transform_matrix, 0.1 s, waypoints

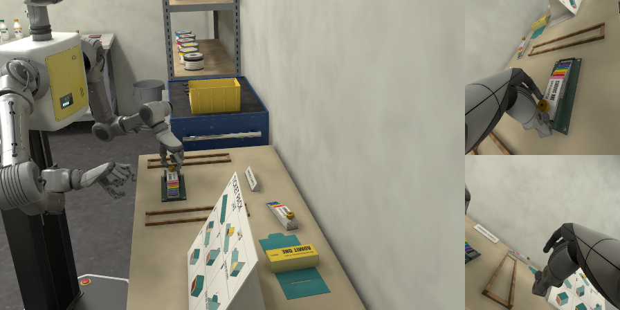R 383 -164 135, 76 18 -63, 58 26 77, 28, tips 15 20 122, 17 81 124, 7 47 80, -11 44 71. L 403 167 49, -1 -1 -100, -90 43 0, 20, tips 16 -25 122, 17 -76 124, 7 -47 80, -10 -43 71. Base. Camera 1030 -1452 856, -21 89 -40, 98 22 -2
right matrix: -0.305 0.580 0.755 0.383 0.948 0.259 0.184 -0.164 -0.089 0.772 -0.629 0.135; gripper: 0.028; thumb: 0.015 0.020 0.122; index: 0.017 0.081 0.124; middle: 0.007 0.047 0.080; ring: -0.011 0.044 0.071
left matrix: -0.433 -0.901 -0.005 0.403 -0.901 0.433 -0.007 0.167 0.008 0.002 -1.000 0.049; gripper: 0.020; thumb: 0.016 -0.025 0.122; index: 0.017 -0.076 0.124; middle: 0.007 -0.047 0.080; ring: -0.010 -0.043 0.071
base: 0.000 0.000 0.000

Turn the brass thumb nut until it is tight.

right matrix: -0.305 0.580 0.756 0.382 0.948 0.259 0.184 -0.164 -0.089 0.773 -0.629 0.136; thumb: 0.014 0.020 0.122; ring: -0.011 0.044 0.070
left matrix: -0.441 -0.897 -0.001 0.403 -0.897 0.441 -0.005 0.166 0.005 -0.002 -1.000 0.049; gripper: 0.012; thumb: 0.017 -0.030 0.122; index: 0.018 -0.071 0.124; ring: -0.011 -0.044 0.071
base: 0.000 0.001 0.000
